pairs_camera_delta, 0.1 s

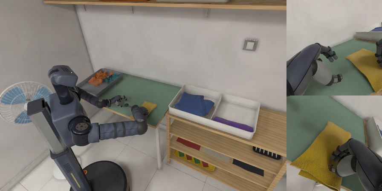R -19 176 1598, -1 70 71, 51 -61 61, 11, tips 15 34 124, 21 59 125, 4 60 125, -12 60 121, -28 62 109. L -171 69 1632, 69 45 57, -43 88 -18, 43, tips 15 -18 124, 24 -76 125, 6 -76 125, -10 -40 66, -22 -39 60. Base. Camera 1880, -9 -79 -60

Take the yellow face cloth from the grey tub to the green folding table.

R: position x=+5 y=+3 z=-2 rotation rx=-0.1 ry=-0.5 rz=-0.4 grip=+1 thumb thumb_x=-1 thumb_y=+0 thumb_z=+0 index index_x=+0 index_y=+0 index_z=+0 middle middle_x=+0 middle_y=+0 middle_z=+0 ring ring_x=-1 ring_y=+0 ring_z=+1 little little_x=+1 little_y=-1 little_z=+0 | L: position x=+0 y=+0 z=+0 grip=+1 thumb thumb_x=+0 thumb_y=+1 thumb_z=+0 ring ring_x=+0 ring_y=+0 ring_z=+0 little little_x=+1 little_y=+0 little_z=-1 | base forward=+0 left=+0 turn_left=+0.0
